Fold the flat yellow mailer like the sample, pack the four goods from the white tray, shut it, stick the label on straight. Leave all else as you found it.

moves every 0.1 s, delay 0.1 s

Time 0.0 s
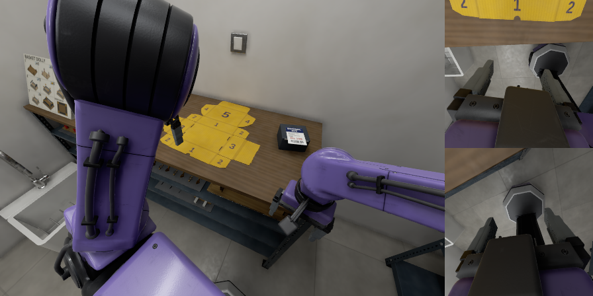C545 R544612292500600500579500439094e576515226 L453597361500600500579500439094e481512288 E537545

hold
R500497500 L500497500
R500490500e500491500 L500490500e500491500
R500482500e500482500 L500482500e500482500
R500477500e500476501 L500477500e500476501
R500480499e500478501 L500480499e500478501
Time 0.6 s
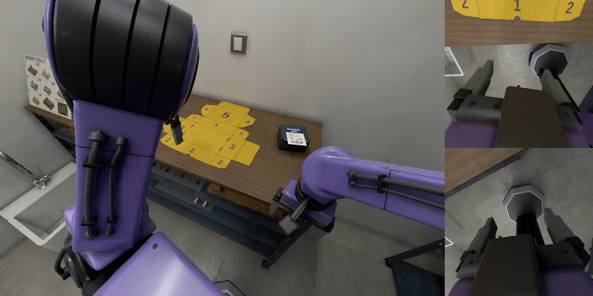C545 R544611292500600500579500439094e576514225 L453597361500600500579500439094e481511288 E537545

L500487499
L500494500
R500498500
hold
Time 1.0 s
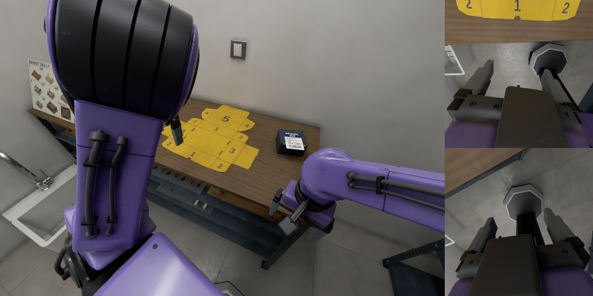C545 R544612292500600500579500439094e576515226 L453597361500600500579500439094e481512288 E537545

hold
hold
R500500500
B500500502
B500500507
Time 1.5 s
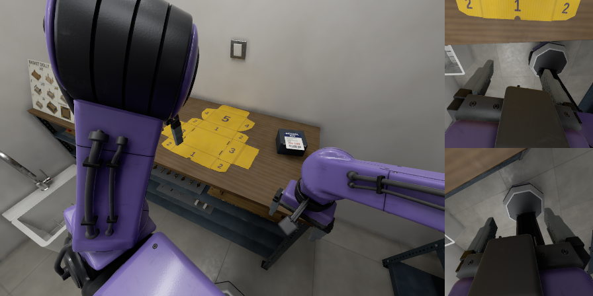C545 R544611292500600500579500439094e576515226 L453597361500600500579500439094e481512288 E537545

B500500515
B500500523
B500500531
L498500500 B500500538
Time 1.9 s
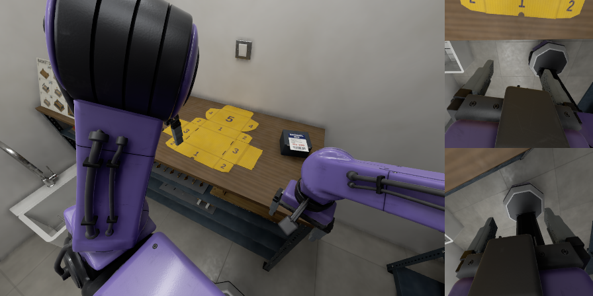C545 R544612292500600500579500439094e576515227 L453597361500600500579500439094e480512288 E537545

B500500544
B500500551
R499500500 L499500499 B500500557
B500500564
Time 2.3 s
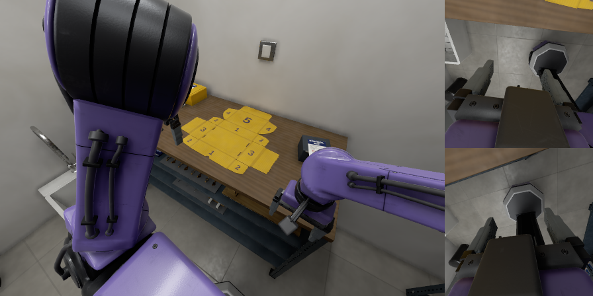C545 R544612292500600500579500439094e576515227 L453597361500600500579500439094e479512288 E537545

B500500568
B500500573
B500500578
R500499500 B500500582
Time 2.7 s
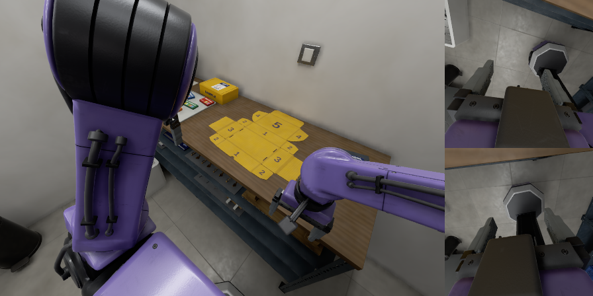C545 R544612292500600500579500439094e576515228 L453597361500600500579500439094e479512288 E537545

L499500500 B500500585
B500500587
R499500500 B500500590
B500500591
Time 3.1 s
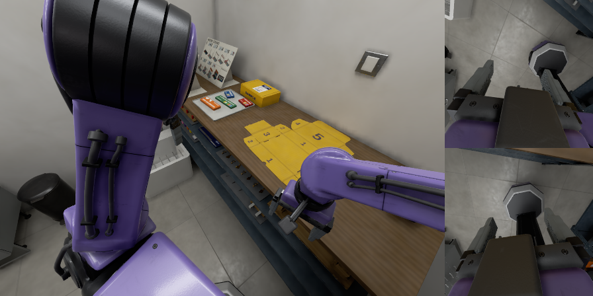C545 R544611292500600500579500439094e576515228 L452597361500600500579500439094e479512288 E537545

B500500591
B500500591
B500500591
B500500590
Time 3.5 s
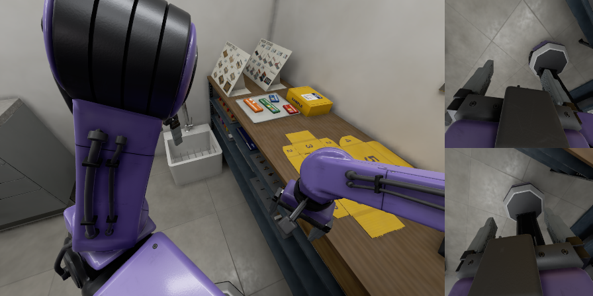C545 R544612292500600500579500439094e575515228 L452597361500600500579500439094e479512288 E537545

B500500588
B500500585
B500500581
B500500577
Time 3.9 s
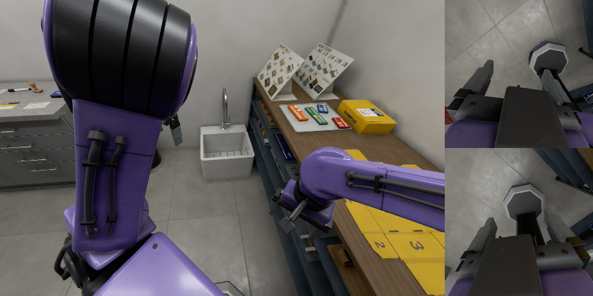C545 R544612292500600500579500439094e576515228 L452597361500600500579500439094e479512288 E537545

B500500573
B500500568
B500500562
B500500556
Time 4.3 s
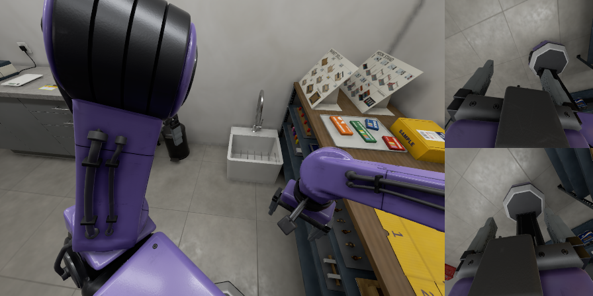C545 R544612292500600500579500439094e576515228 L452597361500600500579500439094e480512288 E537545

R501500499 B500500550
B500500544
L501500500 B500500537
L502500500 B500500529
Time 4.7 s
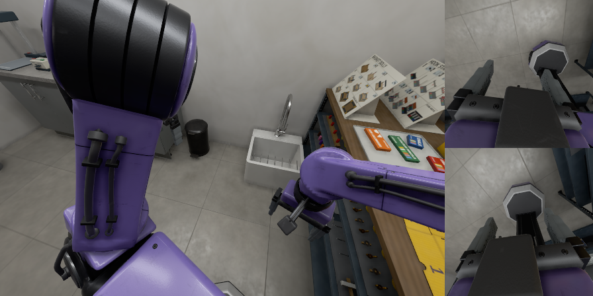C545 R544612292500600500579500439094e576515227 L452597361500600500579500439094e480512288 E537545

B500500521
R501500500 B500500514
L502499500
hold
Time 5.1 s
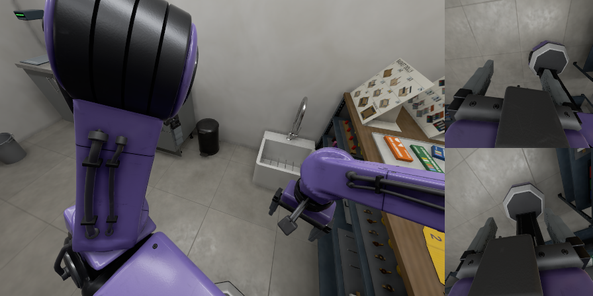C545 R544612292500600500579500439094e576515226 L453597361500600500579500439094e481512288 E537545

R501499499
hold
hold
R500500500
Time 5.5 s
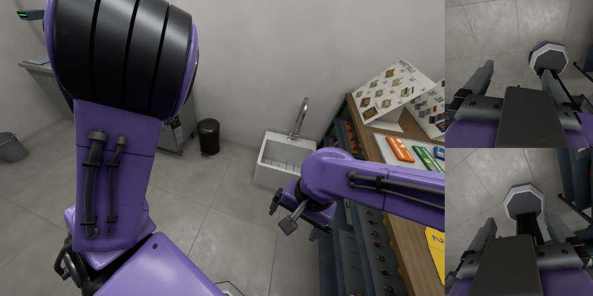C545 R544611292500600500579500439094e576515225 L453597361500600500579500439094e481512288 E537545

hold
hold
E493501
E470505
E438510
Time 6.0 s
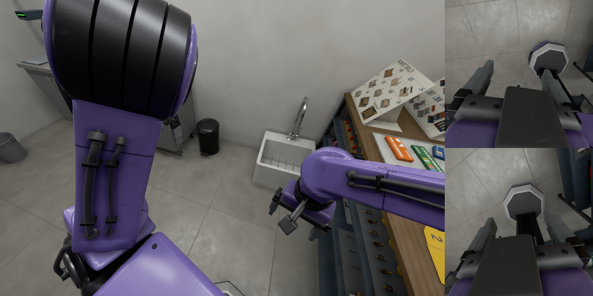C545 R543611293500600500581500441094e576515228 L450597360500600500581500441094e480512288 E536545

E408514
E395516
E404514
E434510
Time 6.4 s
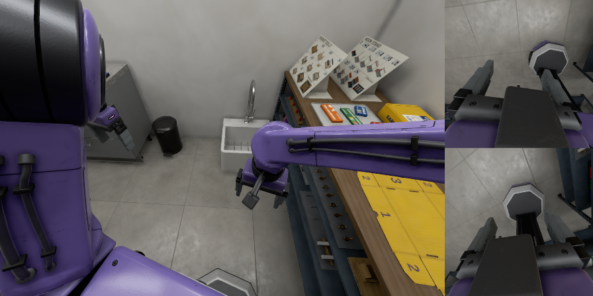C549 R516610305500600500597500475094e571514257 L405596333500600500597500475094e459510277 E514548

hold
hold
hold
hold
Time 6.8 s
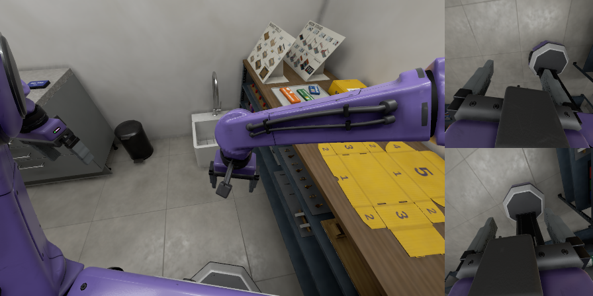C550 R507610307500600500599500487094e567514266 L393595321500600500599500487094e454510272 E507549

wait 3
B504500500
B511500500
B521500500
B531500500
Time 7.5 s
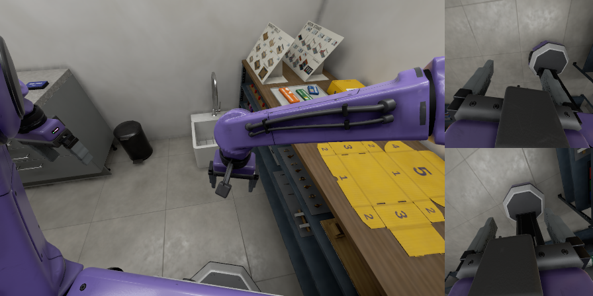C550 R507610307500600500599500487094e568514268 L393595321500600500599500487094e454510274 E507549

R501501503 B540500500
B548500500
B555500500
B561500500
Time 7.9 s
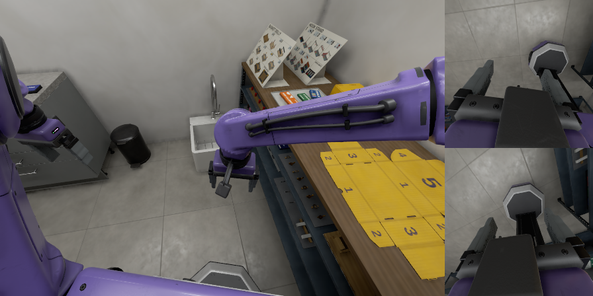C550 R507610307500600500599500487094e568514269 L393595321500600500599500487094e454510275 E507549

B566500500
B570500500
B574500500
B576500500
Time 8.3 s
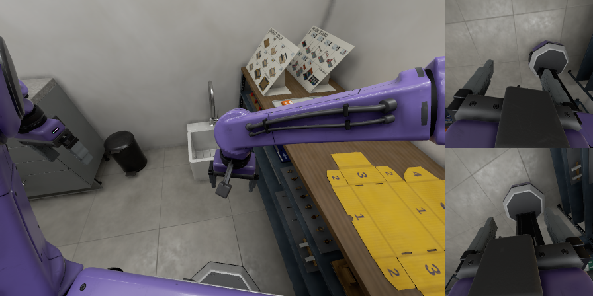C550 R507610307500600500599500487094e568514270 L393595321500600500599500487094e454510276 E507549

B576500500
B575500500
B573500499
B570500499
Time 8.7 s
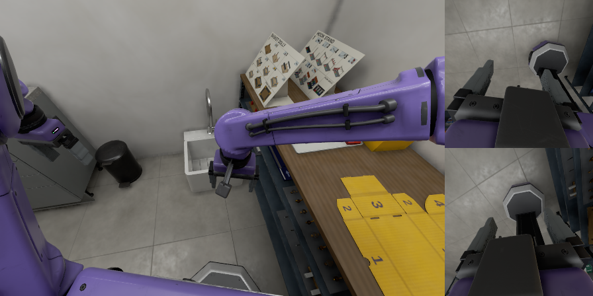C550 R507610307500600500599500487094e568514269 L393596321500600500599500487094e454510275 E507549

B566500500
B560500500
B554500500
B546500500
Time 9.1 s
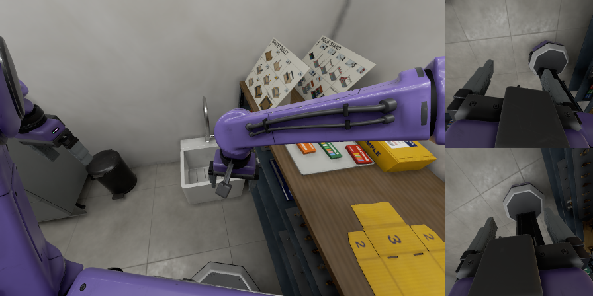C550 R507610307500600500599500487094e568514268 L393596321500600500599500487094e454510274 E507549

B539500500
B530500500
B520500500
B510500500
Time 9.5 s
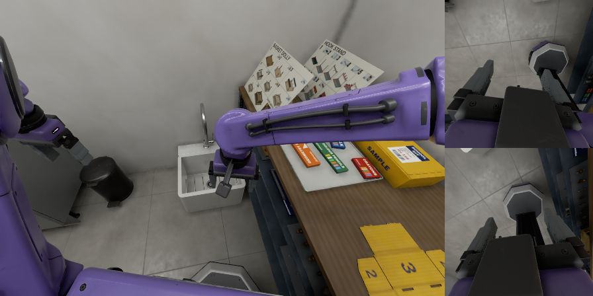C550 R507610307500600500599500487094e567514266 L393596321500600500599500487094e454510272 E507549

B503500498
B500500493
B500500485
B500500477
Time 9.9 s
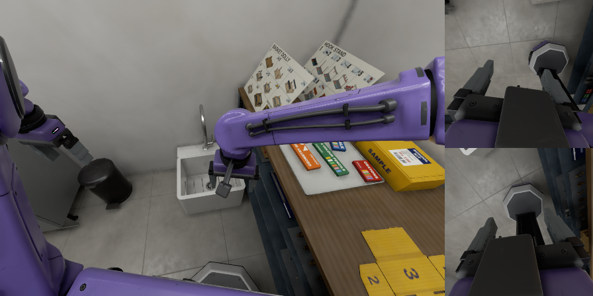C550 R507610307500600500599500487094e568514266 L393595321500600500599500487094e455510273 E507549

B500500469
L502500502 B500500462
B500500455
B500500448
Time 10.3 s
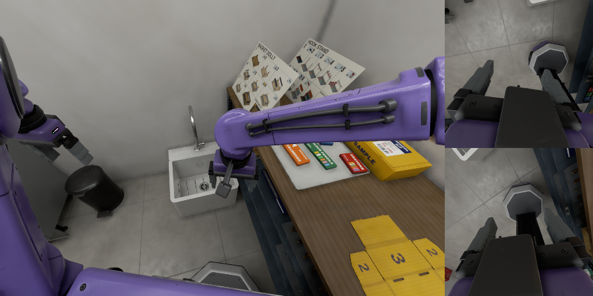C550 R507610307500600500599500487094e568514264 L393596321500600500599500487094e455510272 E507549

R501500500 B500500442
B500500436
B500500431
B500500426
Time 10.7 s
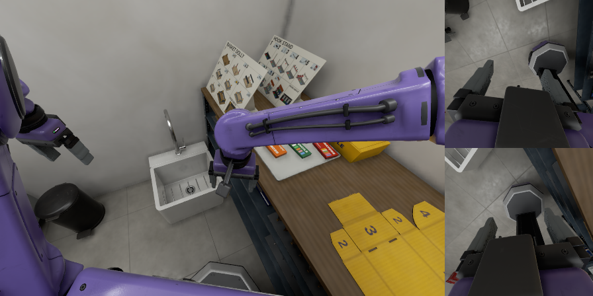C550 R507610307500600500599500487094e569514264 L393596321500600500599500487094e456510273 E507549

L501499500 B500500421
R501500499 B500500418
B500500414
B500500412
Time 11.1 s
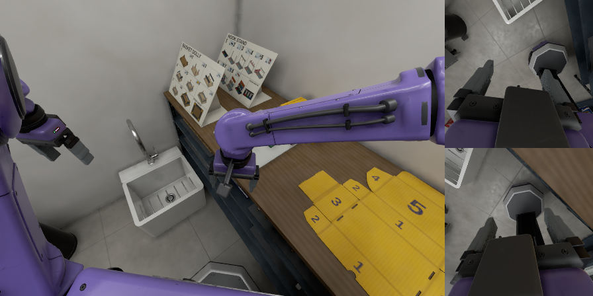C550 R507610307500600500599500487094e569514264 L393595321500600500599500487094e456510273 E507549

B500500410
B500500410
B500500409
B500500409
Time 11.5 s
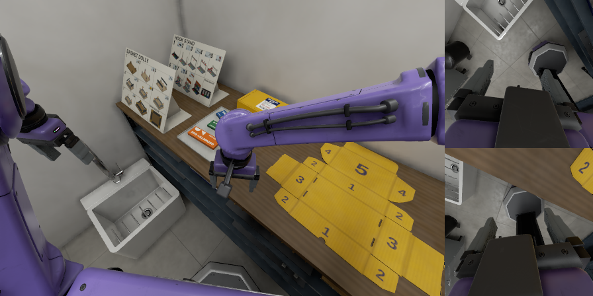C550 R507610307500600500599500487094e569514263 L393595321500600500599500487094e456510273 E507549

B500500409
B500500411
B500500413
B500500417
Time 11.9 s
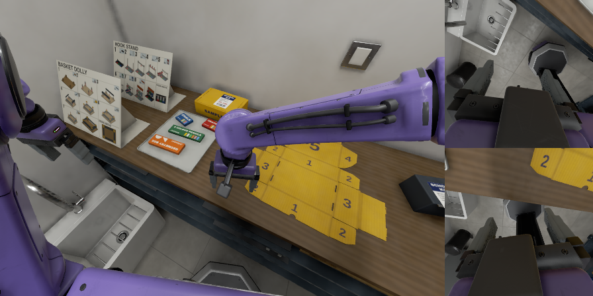C550 R507610307500600500599500487094e569514263 L393595321500600500599500487094e456510273 E507549

B500500420
B500500425
B500500429
B500500435
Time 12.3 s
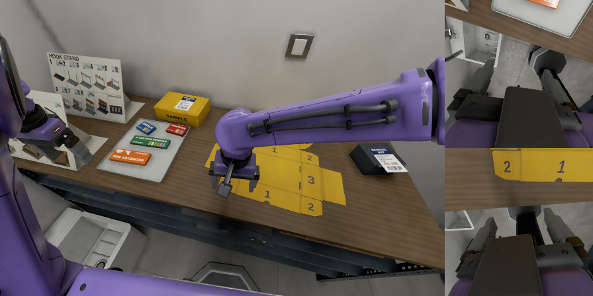C550 R507610307500600500599500487094e569514264 L393595321500600500599500487094e455510273 E507549

B500500440
L499500499 B500500447
B500500453
R499499500 B500500460
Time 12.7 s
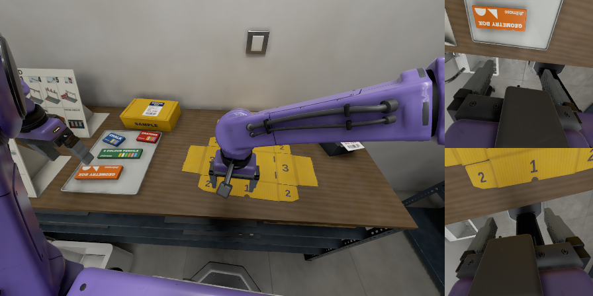C550 R507610307500600500599500487094e568514265 L393595321500600500599500487094e455510273 E507549

B500500468
B500500475
R499500500 L499500499 B500500483
B500500490
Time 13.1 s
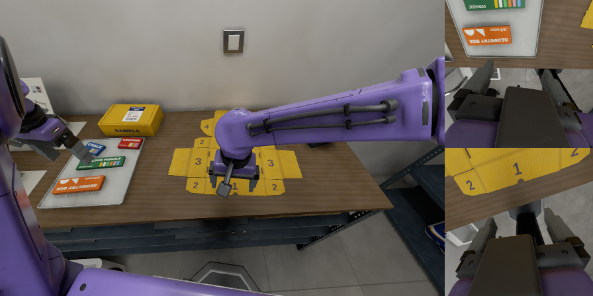C550 R507610307500600500599500487094e568514265 L393595321500600500599500487094e454510272 E507549

hold
L499500499
hold
hold
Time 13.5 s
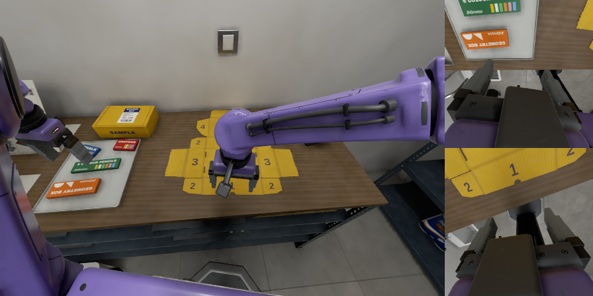C550 R507610307500600500599500487094e567514266 L393595321500600500599500487094e454510272 E507549

hold
hold
L501502500499500500500
L503507502496501500500e497501504
L507515503492501501500e493503509
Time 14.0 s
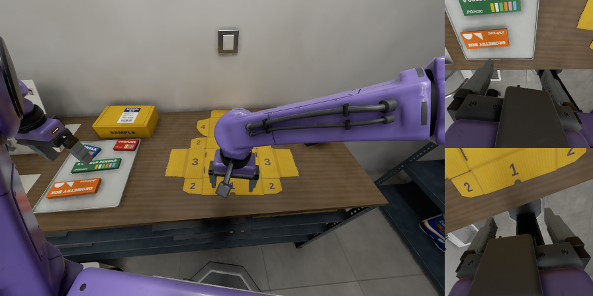C550 R507610307500600500599500487094e567514266 L393596321500600499599500487094e454510272 E507549

L512525506488503502500e489504514
L516534509484504503500e485507519
L522542512481505505500e481510524
L527548516481507506500e476513528
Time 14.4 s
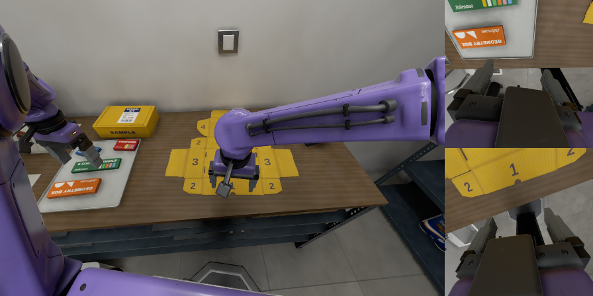C550 R507610307500600500599500487094e567514266 L397605323497599484599500483094e450512278 E507549

L533552521482508508500e473516531
L540553527486510508500e471519533
L547553533491510509500e469523533
L555551540498510508500e467526532
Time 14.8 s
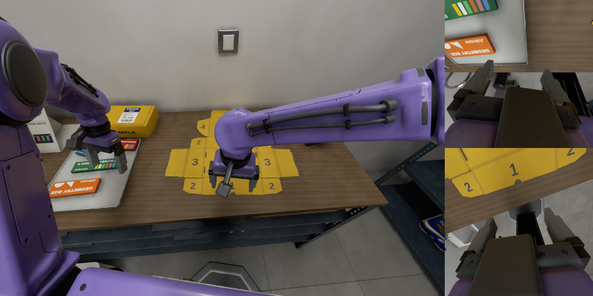C550 R507610307500600500599500487094e567514266 L409622330486593467596505473094e441518288 E507549

L562546547505508506500e465528530
L568538554512506502500e465530527
L571527559518502499500e464531524
L571516563522498495500e465531520
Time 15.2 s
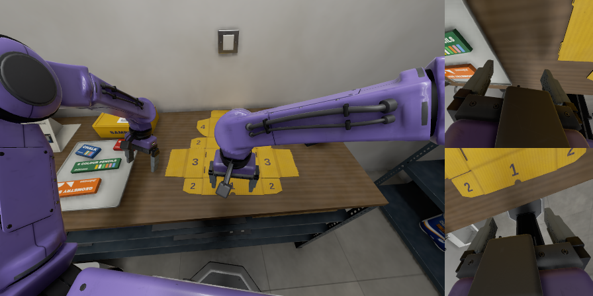C550 R507610307500600500599500487094e567514266 L429635346479594475593512467094e431527297 E507549

L567503564525493493500e466530517
L560492564527489490500e468528513
L550483562526486488500e470526509
L539477557525484487500e473523506
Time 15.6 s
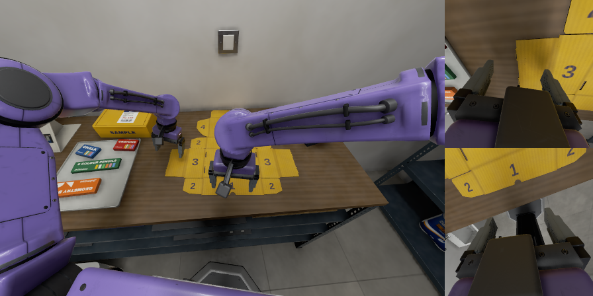C550 R507610307500600500599500487094e567514266 L448635365488599499597512479094e421536302 E507549

L528475550521484488500e476520504
L518476541518486490500e480516502
L511480531513489492500e485512501
L506486520509493494500e490508500
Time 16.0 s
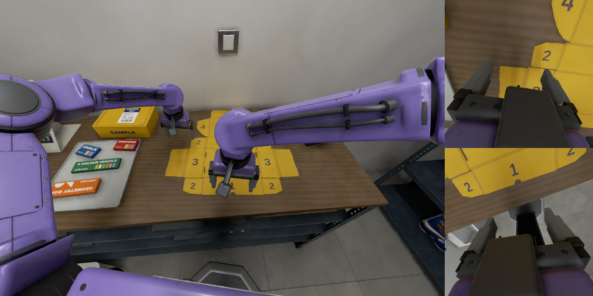C550 R507610307500600500599500487094e567514266 L456628379498598518600503496094e415542303 E507549

Le494504500
hold
hold
L500500500
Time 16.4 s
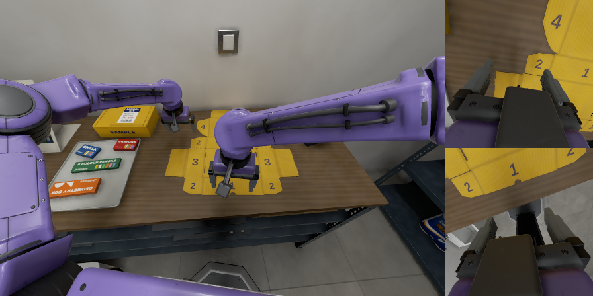C550 R507610307500600500599500487094e567514266 L457626382500597522600500499094e414543303 E507549

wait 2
R513504517502499500489 L501512500500499500460
R526507535503498500477 L501524500500499500460
R537511551504498500500 L501535500500500500460
R542512558505498500489e520517518 L501537501500500500460
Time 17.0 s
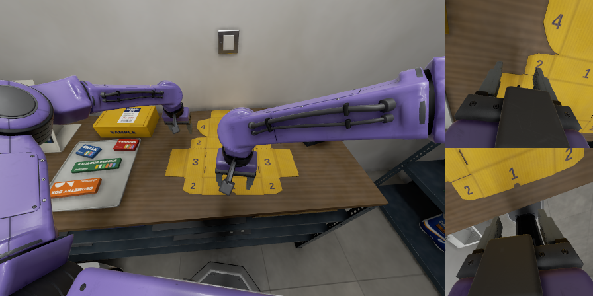C550 R511611313500600502599500489071e570516268 L457630382500597523600500500054e415545305 E507549

R543513559505498499500e520519519 L500528501500500501460
R543512558506497499489 L500515500500500500479
R543512558506497499500
R543512558506497500488
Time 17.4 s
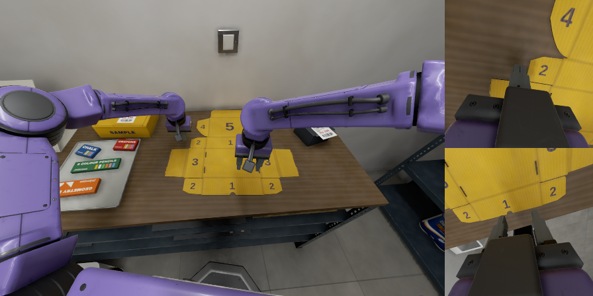C550 R524615330500600507600500491049e576521274 L457638382500597522600500500000e416547306 E507549

R543512558506497500500e516524519
R543512559506497500489e516526520
R543512559506497499500e514528520
R543512559506498499488e512530520 L500500500
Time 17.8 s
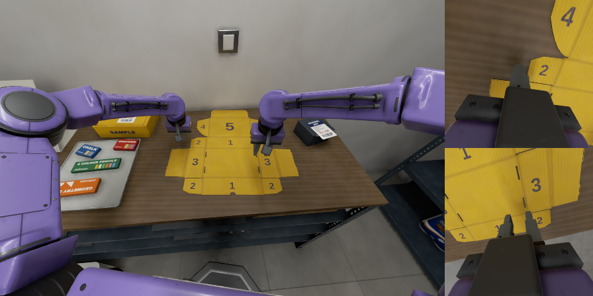C550 R537619348500599512600501495026e581529280 L457638382500597522600500500000e415547306 E507549

R543512558506498499500
R543513558506498499486
R542517557506497500500
R539524554506497500500
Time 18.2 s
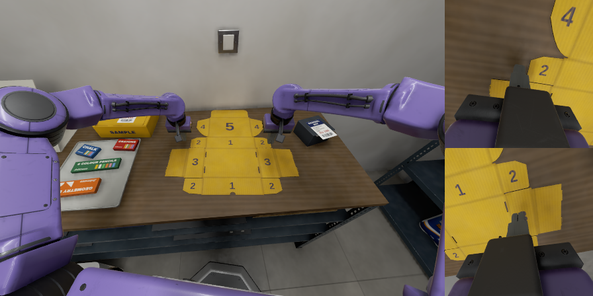C550 R551622367500598517600500497000e584540287 L457638382500597523600500500000e415548306 E507549

R532537545
R524547533
R514540520502499499500
hold
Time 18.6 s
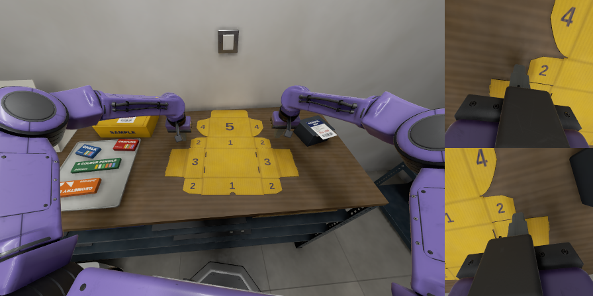C550 R561634380500598521600500499000e582553293 L457638382500597522600500500000e415548306 E507549

R501509504
hold
hold
hold
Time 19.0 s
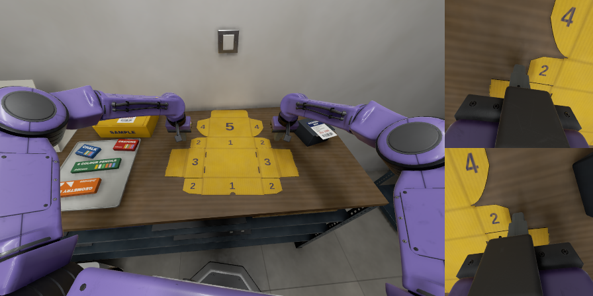C550 R562638382500598522600500500000e582554294 L457638382500597522600500500000e416548306 E507549

R498509500e502506501 L503509501
R496517500 L506517501
R494521499 L508521500
R493518500 L509519500e507510506
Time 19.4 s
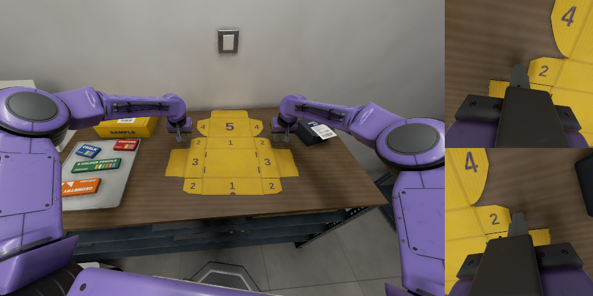C550 R561641382500598522600500500000e582557295 L458641382500597522600500500000e417549308 E507549

R492512500 L509512500e506508505
R491505500 L509506499
R493500499 L507500500
R495497499 L504497500
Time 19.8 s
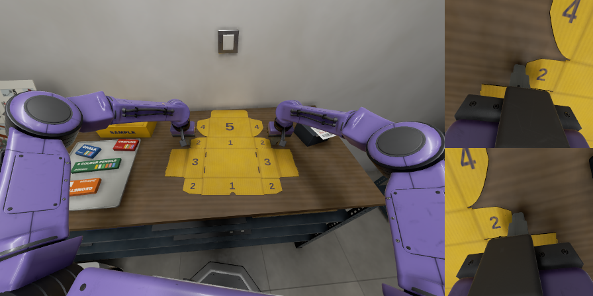C550 R559645382500597522600500500000e580558295 L461645382500597522600500500000e419551309 E507549

R497493500 L503493500500500500500
R496489500 L503488500
R495484500 L504483499
R493480499 L506480499
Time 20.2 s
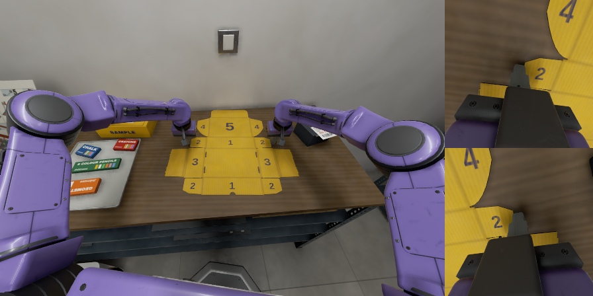C550 R559643382501598522600499500000e580556295 L461643382499597522600501500000e419550308 E507549

R491478499 L508478499
R491480500 L509481500
R498493500 L502493500
R507509500 L493509500
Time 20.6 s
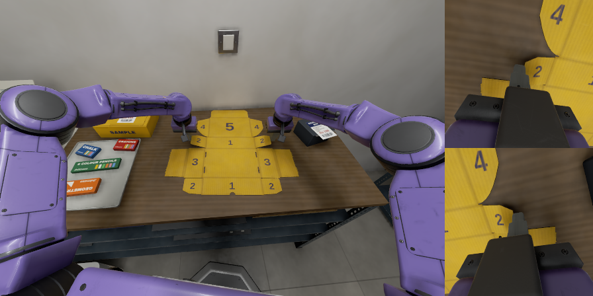C550 R557636382501597522600499500000e579553294 L463636382499597522600501500000e420547308 E507549

R512521500 L488521500e492511502
R511525501 L490525500e494513503
R504519500 L496519500
R497509500 L503509500
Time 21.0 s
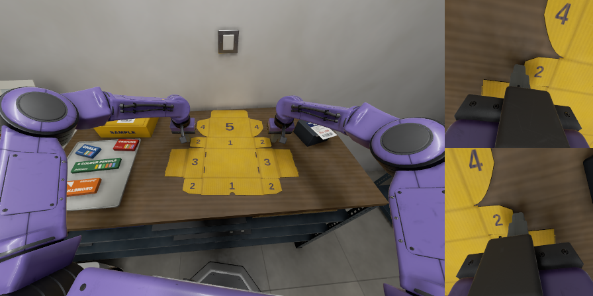C550 R559642381500598522600500500000e581557295 L460642382500597522600500500000e418550308 E507549

R493493499 L507493500
R490480499 L510480500
R486472500 L514472500
R479471499 L520470499
